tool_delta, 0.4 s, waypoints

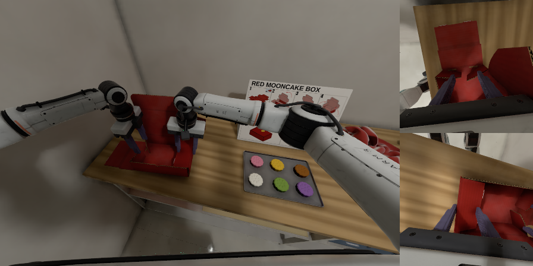R -59 483 337, -8 100 1, -99 -8 13, 57. L -265 477 365, -1 100 2, 13 -2 99, 66. Base. Head -2 48. Camera 1357, 0 74 67, 100 0 0

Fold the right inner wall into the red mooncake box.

R499498523509500500484 L498493517505499501499 B500500500
